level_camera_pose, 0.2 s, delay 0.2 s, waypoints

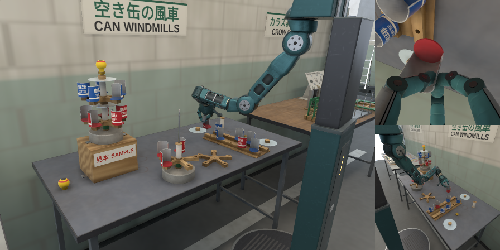R 104 495 1566, -13 85 51, -93 8 -37, 0, tips 0 -10 152, 5 3 151, -4 3 151. Base. Camera 643, 1 32 95, 100 -2 0
R526624641487585551407508463000t500500500i500500500m500500500 B500500500

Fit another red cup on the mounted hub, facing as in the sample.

R519619611485586548424520439000t500511494i492493494m508493494
